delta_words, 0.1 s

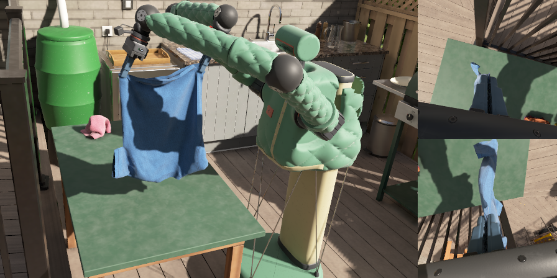R 3 474 1580, -38 91 -17, 41 0 -91, 4. L -267 473 1457, -38 91 -17, -42 -1 91, 3. Base. Camera 1856, 3 44 90, 100 -7 0

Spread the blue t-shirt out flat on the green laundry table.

R right 3 up 9 near 8 tipaway 0 close 2 L right 3 up 8 near 8 tipleft 1 close 3
